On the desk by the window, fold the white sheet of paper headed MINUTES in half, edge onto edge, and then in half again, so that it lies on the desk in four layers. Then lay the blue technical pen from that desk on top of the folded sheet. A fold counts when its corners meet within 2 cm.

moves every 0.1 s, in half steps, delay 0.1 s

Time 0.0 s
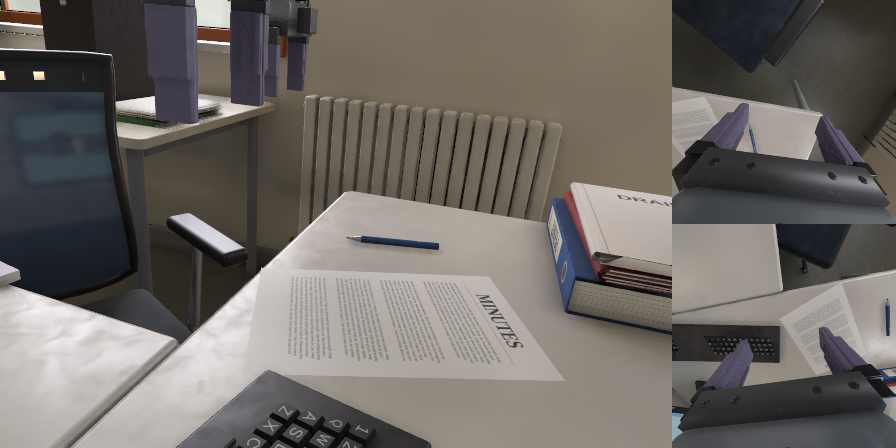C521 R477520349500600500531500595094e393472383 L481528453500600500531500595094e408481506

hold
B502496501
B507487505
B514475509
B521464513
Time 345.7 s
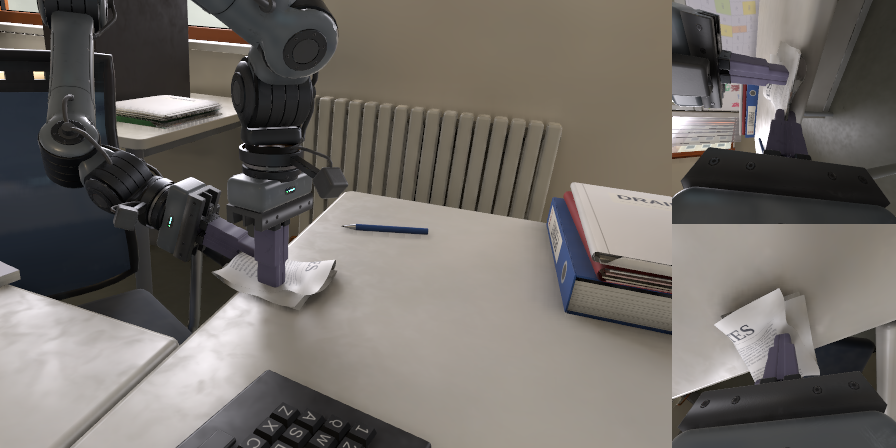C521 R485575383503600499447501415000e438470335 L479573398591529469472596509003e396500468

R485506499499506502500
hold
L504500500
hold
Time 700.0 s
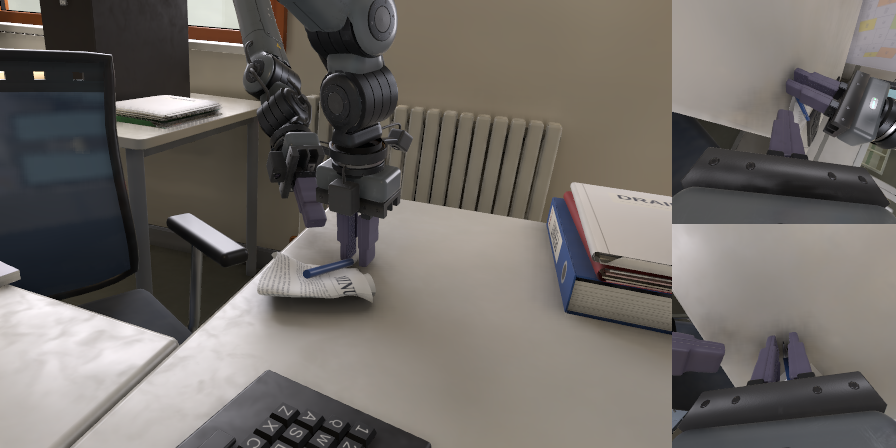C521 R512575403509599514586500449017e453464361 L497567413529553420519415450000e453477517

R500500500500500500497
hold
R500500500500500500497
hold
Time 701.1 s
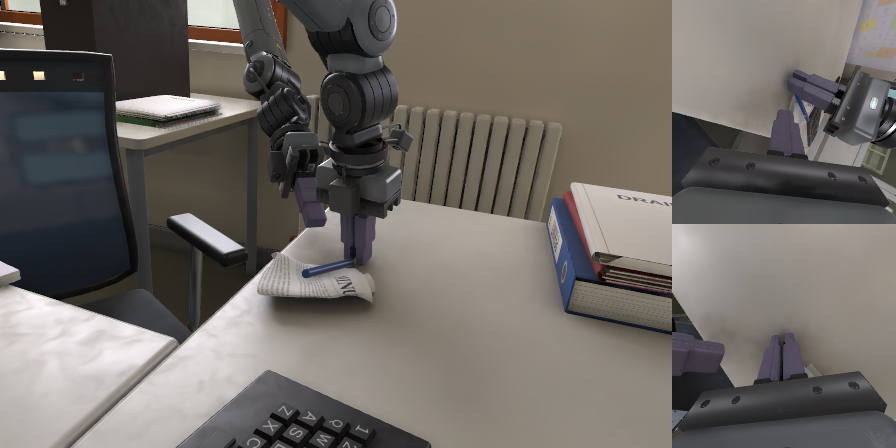C521 R512575403509599514586500449007e453464361 L497567413529553420519415450000e453477517

R507496492504508497500
R507496495504508497500
R507496495504508497500
R506498494504508497500
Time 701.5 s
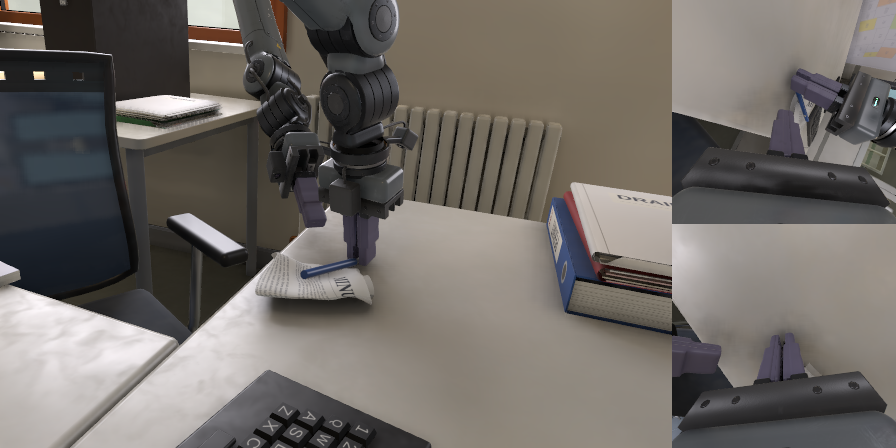C521 R513574402512598516583500444007e453464357 L497567413529553420519415450000e453477517

R504498488504510497500
R501498489504508497500
R502496492504506497500
R499498493504506497500
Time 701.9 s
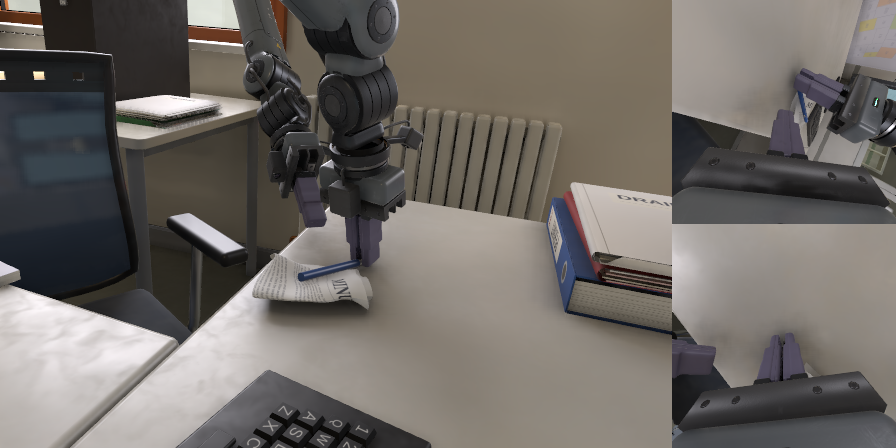C521 R514573400515597518579500439007e453464351 L497567413529553420519415450000e453477517

R499498490
R496498491503502499500
R498498492503502499500
R497500494501502498500
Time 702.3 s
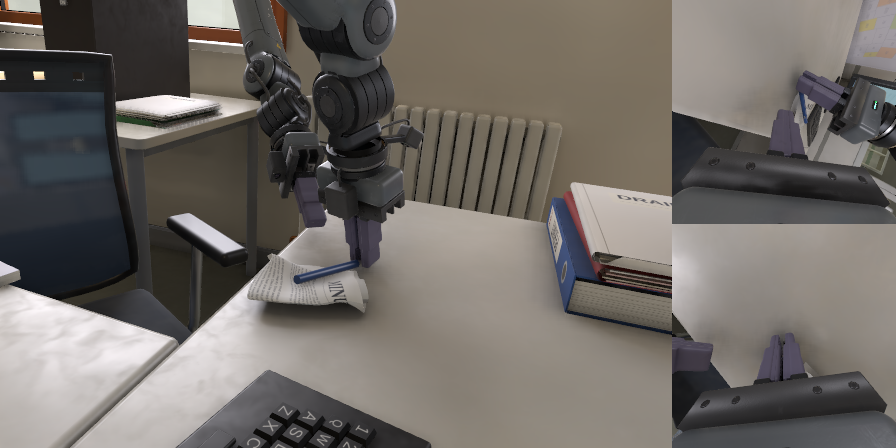C521 R514573398517597520577500436007e453464346 L497567413529553420519415450000e453477517

R496500495
hold
hold
hold
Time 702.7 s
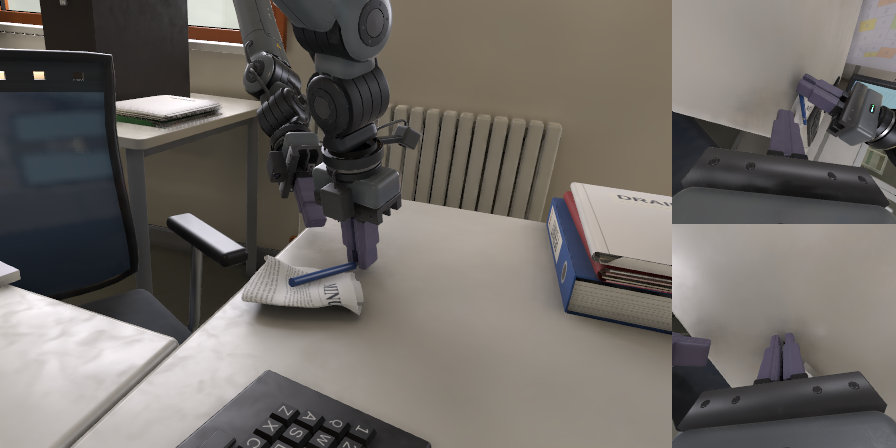C521 R513573397517596520577500436007e453464344 L497567413529553420519415450000e453477517

R500500500502500501500 L498500492498500499510
R500500500 L495498484498500499511
R500500500501500503500 L495498475
R500500500503500504500 L496498470498500499518
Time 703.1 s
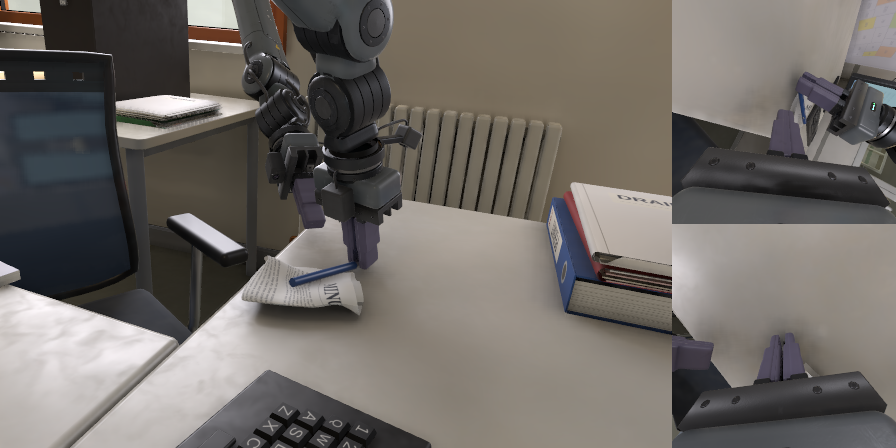C521 R513573397517596521576500436007e453464344 L497567411529552420518415451000e453477517

R500500500502500505500 L494498469
R498500499502500505500 L490500467497500501505e506508481
R499500502502500505500 L491500466496500500500e507510479
L495500468
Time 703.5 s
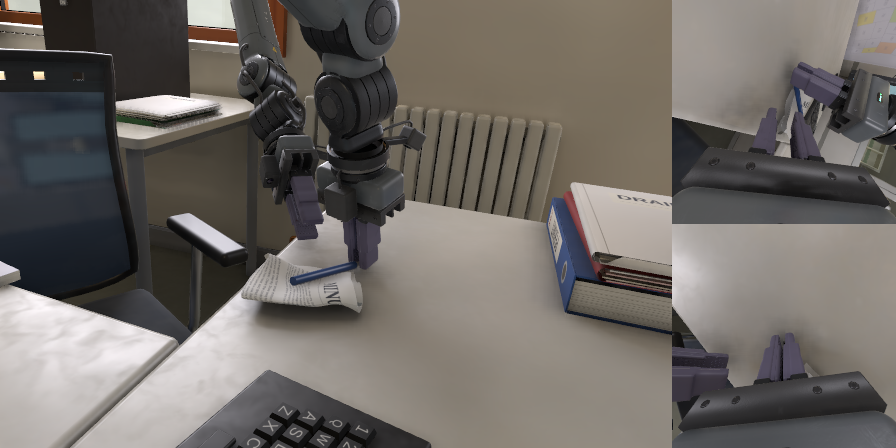C521 R513573397514597522576504436007e453464345 L495566404529551419518414452023e454479513

R500500500502500505500 L493502471
L495504472
R500500500502500505500 L499506472
R500502500502500505500 L505508471
